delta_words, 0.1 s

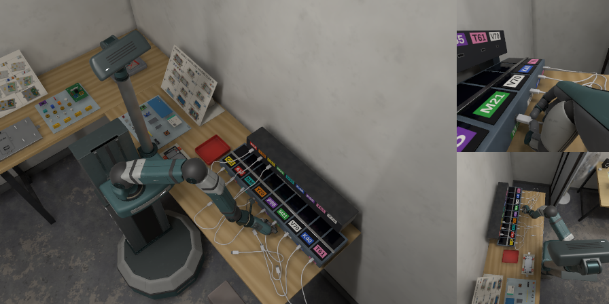R 164 1677 735, 54 73 42, 61 0 -80, 0, tips 14 38 104, 18 57 109, 6 44 63. Base. Camera 1703, -2 82 57, 100 3 0

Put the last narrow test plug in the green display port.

R right 3 up 5 away 4 tipaway 0t506517490i505480486m500500500
